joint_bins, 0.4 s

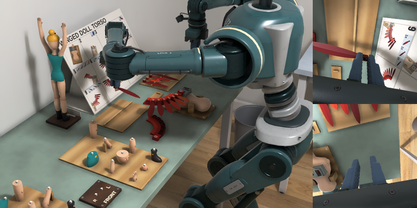R joints 80 55 -80 132 87 -96 76, 334 -187 139, 0 0 -100, 0 -100 0, 22. L joints 88 33 -92 91 -94 85 -39, 508 135 113, 5 -1 -100, 99 -12 6, 11. Torso joints 313. Base. Camera -338 1396 909, 41 -76 -50, -88 -47 1

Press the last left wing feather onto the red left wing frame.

128 128 128 128 128 128 128 50 127 138 128 152 130 129 88 20 128 128 128 128
